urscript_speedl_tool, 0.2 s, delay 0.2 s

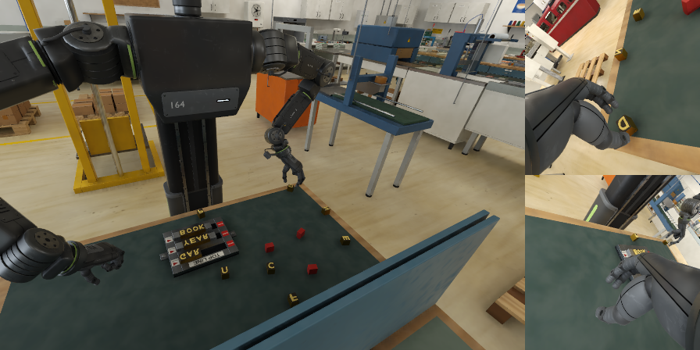R -350 545 381, 0 100 0, 41 0 91, 37, tips 12 15 104, 20 65 106, 6 64 105, -8 34 55, -18 33 50. L 149 570 842, 0 100 0, -91 0 42, 38, tips 12 -14 105, 20 -65 106, 5 -64 106, -9 -34 55, -18 -33 50. Base. Camera 1474, 3 54 84, 100 -5 0

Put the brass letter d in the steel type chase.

speedl(in_tool([0.000, 0.000, 0.000, 0.00, 0.00, 0.00]), a=5) # right
rq_move(138) # right
set_thumb([0.000, 0.000, 0.000]) # right
set_index([0.000, 0.000, 0.000]) # right
set_middle([0.000, 0.000, 0.000]) # right
set_ring([0.000, 0.000, 0.000]) # right
set_little([0.000, 0.000, 0.000]) # right
speedl(in_tool([-0.008, -0.003, 0.031, 0.04, 0.00, -0.09]), a=5) # left
rq_move(156) # left
set_thumb([0.000, -0.030, 0.000]) # left
set_index([0.000, 0.031, 0.000]) # left
set_middle([0.000, 0.030, 0.000]) # left
set_ring([0.000, 0.000, 0.000]) # left
set_little([0.000, 0.000, 0.000]) # left
set_base([0.000, 0.000, 0.00])
